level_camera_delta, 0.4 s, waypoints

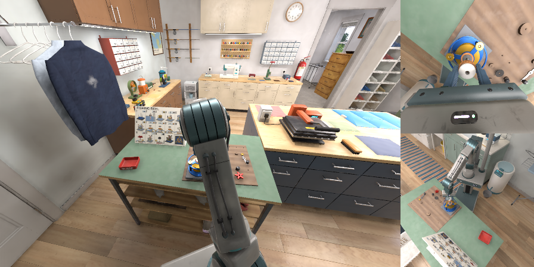R -7 529 575, -1 100 -1, 76 1 65, 41. Base. Camera 1540, 0 57 82, 100 0 0

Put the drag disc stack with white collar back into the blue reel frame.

R500527499501500500494 B500500500
